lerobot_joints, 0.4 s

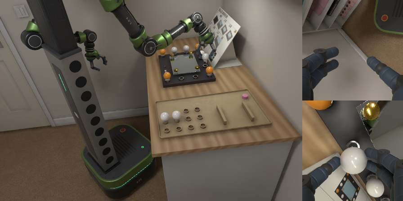R joints 8 19 83 -32 -78 -126, 610 -352 907, 0 0 -100, -47 88 0, 38, tips 0 -28 145, 12 27 146, -12 27 147. L joints -1 -51 132 0 -97 1, 164 220 842, 39 0 -92, -92 0 -39, 46, tips 0 32 145, 12 -31 147, -12 -30 147. Torso joints 692. Base. Camera -439 -1171 1594, 46 65 -61, 75 -65 -12
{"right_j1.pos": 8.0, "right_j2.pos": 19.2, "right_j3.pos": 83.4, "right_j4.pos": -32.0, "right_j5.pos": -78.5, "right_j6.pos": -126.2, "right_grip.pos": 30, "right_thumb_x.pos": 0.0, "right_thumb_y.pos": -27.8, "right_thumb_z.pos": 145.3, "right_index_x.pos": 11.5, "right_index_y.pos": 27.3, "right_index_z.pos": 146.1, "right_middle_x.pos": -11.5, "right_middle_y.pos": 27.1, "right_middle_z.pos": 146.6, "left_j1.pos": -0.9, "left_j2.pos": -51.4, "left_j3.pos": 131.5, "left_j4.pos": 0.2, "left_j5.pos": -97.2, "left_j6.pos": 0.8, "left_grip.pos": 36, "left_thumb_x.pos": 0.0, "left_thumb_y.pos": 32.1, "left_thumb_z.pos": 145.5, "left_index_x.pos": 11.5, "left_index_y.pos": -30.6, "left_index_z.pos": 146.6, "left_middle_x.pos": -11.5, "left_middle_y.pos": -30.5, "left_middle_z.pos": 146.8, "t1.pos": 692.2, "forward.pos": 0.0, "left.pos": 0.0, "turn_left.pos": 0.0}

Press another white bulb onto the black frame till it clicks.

{"right_j1.pos": 8.0, "right_j2.pos": 18.8, "right_j3.pos": 80.1, "right_j4.pos": -32.4, "right_j5.pos": -75.3, "right_j6.pos": -124.2, "right_grip.pos": 18, "right_thumb_x.pos": 0.0, "right_thumb_y.pos": -22.0, "right_thumb_z.pos": 144.1, "right_index_x.pos": 11.5, "right_index_y.pos": 23.5, "right_index_z.pos": 145.3, "right_middle_x.pos": -11.5, "right_middle_y.pos": 21.9, "right_middle_z.pos": 145.5, "left_j1.pos": -0.9, "left_j2.pos": -51.4, "left_j3.pos": 131.5, "left_j4.pos": 0.2, "left_j5.pos": -97.2, "left_j6.pos": 0.8, "left_grip.pos": 36, "left_thumb_x.pos": 0.0, "left_thumb_y.pos": 32.8, "left_thumb_z.pos": 145.9, "left_index_x.pos": 11.5, "left_index_y.pos": -30.6, "left_index_z.pos": 146.6, "left_middle_x.pos": -11.5, "left_middle_y.pos": -30.9, "left_middle_z.pos": 146.5, "t1.pos": 692.2, "forward.pos": 0.2, "left.pos": 0.0, "turn_left.pos": 0.0}
